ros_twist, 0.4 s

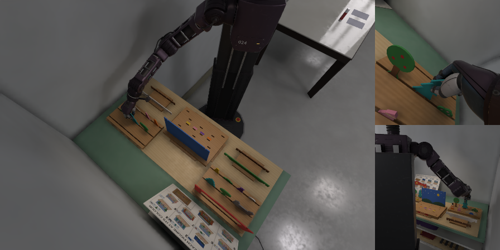R 375 -555 960, 4 -3 -100, 86 -51 5, 0, tips 12 32 104, 20 44 106, 5 45 106, -8 34 51, -18 33 46. Base. Camera 843 -165 1953, -42 -6 -90, -15 99 0

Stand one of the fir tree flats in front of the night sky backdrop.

twist: {linear: {x: -0.006, y: 0.018, z: 0.098}, angular: {x: 0.00, y: 0.00, z: 0.00}}
gripper: {position: 0.000}
thumb: {thumb_x: 0.000, thumb_y: 0.000, thumb_z: 0.000}
index: {index_x: 0.000, index_y: 0.000, index_z: 0.000}
middle: {middle_x: 0.000, middle_y: 0.000, middle_z: 0.000}
ring: {ring_x: 0.000, ring_y: 0.000, ring_z: -0.004}
little: {little_x: 0.000, little_y: 0.001, little_z: -0.003}
cmd_vel: {linear: {x: 0.000, y: 0.000}, angular: {z: 0.000}}
